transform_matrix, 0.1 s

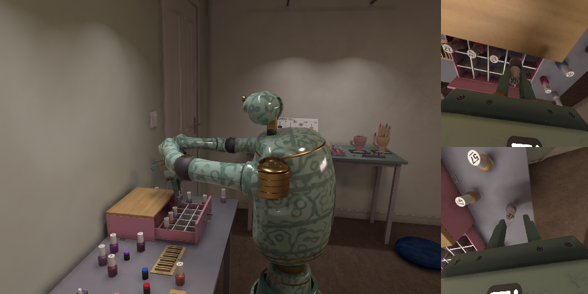R 575 -331 111, 1 0 -100, 1 -100 0, 37. L 511 -94 141, -18 0 -98, 1 -100 -1, 20. Base. Camera 97 1113 661, 17 -96 -23, -98 -18 1
right matrix: 1.000 0.013 0.006 0.575 0.013 -1.000 0.003 -0.331 0.006 -0.003 -1.000 0.111; gripper: 0.037
left matrix: 0.984 0.010 -0.179 0.511 0.010 -1.000 0.003 -0.094 -0.179 -0.005 -0.984 0.141; gripper: 0.020
base: 0.000 0.000 0.000

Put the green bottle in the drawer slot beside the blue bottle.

right matrix: 1.000 0.012 0.006 0.575 0.012 -1.000 0.004 -0.331 0.006 -0.004 -1.000 0.111
left matrix: 0.984 0.010 -0.175 0.511 0.011 -1.000 0.003 -0.092 -0.175 -0.005 -0.984 0.137; gripper: 0.000
